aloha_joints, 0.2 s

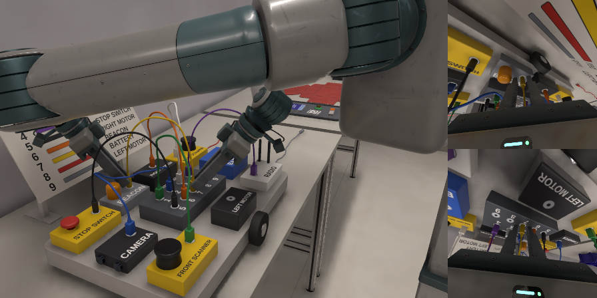R joints 75 1 -112 127 24 -88 100, 436 147 127, 54 36 -76, -56 83 -1, 25. L joints 77 43 -94 77 116 -76 -97, 611 240 117, -29 -44 -85, 84 -55 0, 25. Torso joints 831. Base. Camera -98 724 542, 57 -72 -39, -79 -62 0
[1.344, 0.758, -1.642, 1.345, 2.027, -1.333, -1.687, 0.20, 1.316, 0.026, -1.951, 2.216, 0.425, -1.537, 1.739, 0.20, 0.831, 0.000, 0.000, 0.000]

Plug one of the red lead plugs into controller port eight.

[1.399, 0.772, -1.650, 1.344, 2.047, -1.375, -1.683, 0.20, 1.348, 0.023, -1.911, 2.292, 0.484, -1.604, 1.757, 0.20, 0.832, 0.000, 0.000, 0.000]
